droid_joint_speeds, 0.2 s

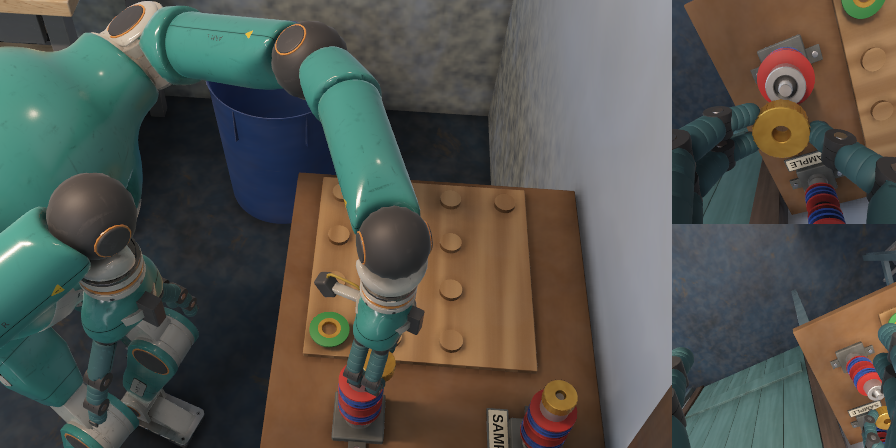R joints 154 80 -83 110 129 -105 -22, 393 -194 299, 0 0 -100, 0 100 0, 126, tips 0 -75 146, 12 74 147, -12 74 147. L joints 144 29 -100 52 -57 90 140, 594 -25 185, 0 -1 -100, 1 100 -1, 32, tips 0 24 145, 12 -25 146, -12 -24 146. Torso joints 358. Base. Camera 768 -486 1089, -28 54 -79, 88 47 1

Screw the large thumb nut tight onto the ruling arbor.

[0.00, 0.00, 0.00, 0.00, 0.00, 0.00, 0.00, 0.00, 0.000, 0.000, 0.000, 0.000, 0.000, 0.000, 0.000, 0.000, 0.000, 0.03, 0.24, 0.00, 0.60, -0.01, -0.24, 0.34, 0.87, 0.000, 0.000, 0.000, 0.000, 0.000, 0.000, 0.000, 0.000, 0.000, 0.000, 0.000, 0.000, 0.00]
